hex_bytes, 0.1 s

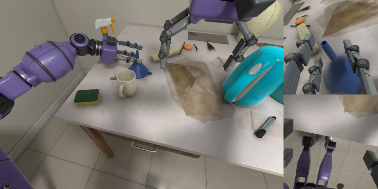R 125 179 243, 0 100 0, 97 0 -25, 128. L -23 339 529, 92 33 20, 14 19 -97, 51. Head 14 50. Camera 438, 0 77 64, 100 0 0

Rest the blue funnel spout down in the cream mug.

800800800800800800001800800800800800800E9E800800
